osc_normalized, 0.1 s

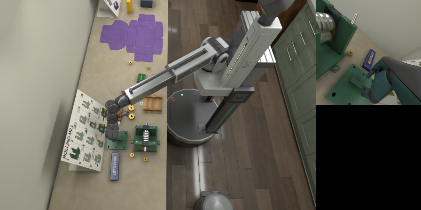R 680 506 68, 0 0 -100, 5 100 0, 10, tips 15 26 121, 15 66 122, 6 36 86, -9 31 78, -18 33 70. Base. Camera 512 961 1370, -7 -47 -88, -100 3 6

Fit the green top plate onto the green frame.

[0.000, 0.000, 0.000, 0.000, 0.000, 0.000, 0.72, 0.000, 0.000, 0.000, 0.000, 0.000, 0.000, 0.000, 0.000, 0.000, 0.000, 0.000, 0.000, 0.000, 0.000, 0.000, 0.000, 0.000, 0.000]
